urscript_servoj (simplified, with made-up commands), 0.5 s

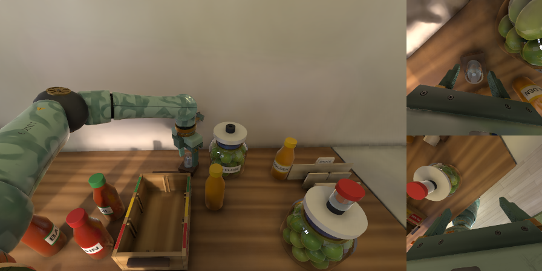R joints 142 51 -116 116 -97 105 -154, 425 -234 278, 0 0 -100, 0 -100 0, 110. L joints 99 48 -104 83 118 -90 44, 557 318 62, 0 0 -100, -30 -96 0, 64. Torso joints 276. Base. Head 29 37. Camera 168 42 525, 70 38 -60, 48 -88 0
right: servoj([2.4807, 0.8856, -2.0232, 2.0311, -1.6849, 1.8266, -2.6902])
right: rq_move(0)
left: servoj([1.7267, 0.8401, -1.8136, 1.4549, 2.0515, -1.5638, 0.7741])
left: rq_move(107)
set_torso([0.276])
set_base([0.000, 0.000, 0.0000])
set_head([0.5002, 0.6488])

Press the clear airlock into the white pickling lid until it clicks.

right: servoj([2.4793, 0.8854, -2.0237, 2.0311, -1.6853, 1.8253, -2.6895])
left: servoj([1.7025, 0.8272, -1.8419, 1.4359, 2.0205, -1.5008, 0.7469])
